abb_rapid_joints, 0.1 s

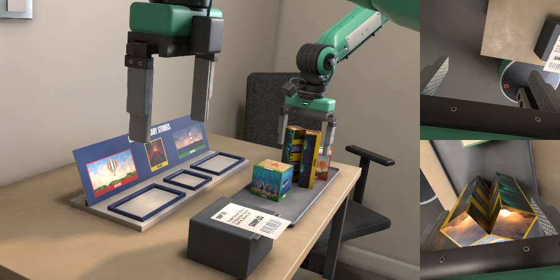R joints 127 29 -135 112 -66 58 162, 525 -152 105, 0 1 -100, 99 -15 0, 109. L joints 143 70 -127 99 109 -100 26, 512 480 282, 0 0 -100, 0 -100 0, 110. Torso joints 543. Base. Camera 261 883 401, 43 -86 -28, -88 -47 9
T_ROB_R: MoveAbsJ [126.6,28.9,-134.7,112.5,-65.9,57.5,162.4], vmax, fine, tool0;
T_ROB_R: g_MoveTo 108.8;
T_ROB_L: MoveAbsJ [143.0,69.5,-127.3,99.4,108.5,-100.4,25.8], vmax, fine, tool0;
T_ROB_L: g_MoveTo 110.0;
Set_torso [543.1];
Set_base [0.0,0.0,0.0];

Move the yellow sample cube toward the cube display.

T_ROB_R: MoveAbsJ [125.0,28.1,-136.2,112.8,-68.3,54.8,163.8], vmax, fine, tool0;
T_ROB_L: MoveAbsJ [143.0,69.6,-127.3,99.5,108.5,-100.4,25.8], vmax, fine, tool0;
Set_base [0.0,0.2,0.0];
